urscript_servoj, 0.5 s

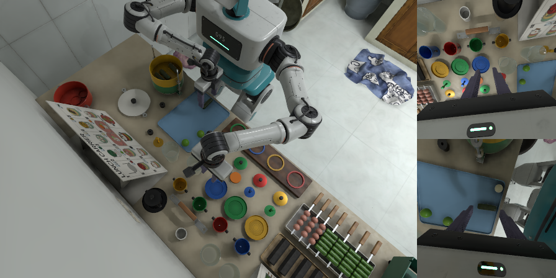R joints 106 2 -98 116 101 -77 19, 259 49 60, 0 0 -100, -100 -5 0, 79. L joints 109 45 -97 73 -79 100 29, 540 319 178, 0 0 -100, 0 -100 0, 36. Torso joints 277. Base. Camera 750 466 1045, -32 -26 -91, -69 73 4
servoj([1.8474, 0.0279, -1.7063, 2.0211, 1.7713, -1.3401, 0.3264]) # right
rq_move(98) # right
servoj([1.9079, 0.7780, -1.6866, 1.2755, -1.3746, 1.7532, 0.5018]) # left
rq_move(182) # left
set_torso([0.277])
set_base([0.000, 0.000, 0.0000])

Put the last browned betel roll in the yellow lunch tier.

servoj([1.8231, 0.0224, -1.7364, 2.0312, 1.7291, -1.3175, 0.3322]) # right
servoj([1.9075, 0.7775, -1.6866, 1.2741, -1.3744, 1.7532, 0.5011]) # left
set_base([0.000, 0.000, -0.0002])
